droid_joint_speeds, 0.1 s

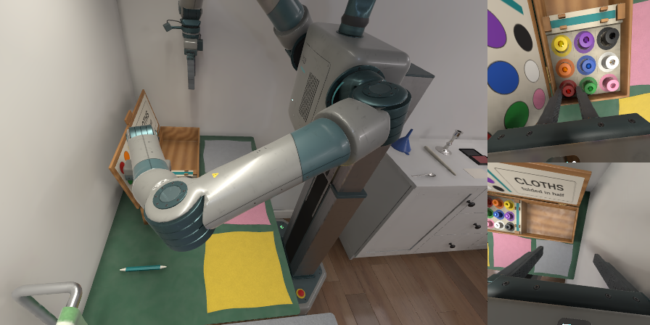R joints 135 -17 137 125 -118 -46 -77, 471 -375 1127, 0 0 -100, 0 -100 0, 128. L joints 72 23 -93 93 72 -80 -17, 590 70 877, 0 0 -100, -100 0 0, 37. Torso joints 818. Camera 429 639 1546, -17 -74 -65, -98 13 12

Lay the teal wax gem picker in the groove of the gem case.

[0.00, 0.00, 0.00, 0.00, 0.00, 0.00, 0.00, 0.00, 0.05, 0.15, 0.11, 0.17, 0.05, -0.12, 0.44, 0.71, -0.001]
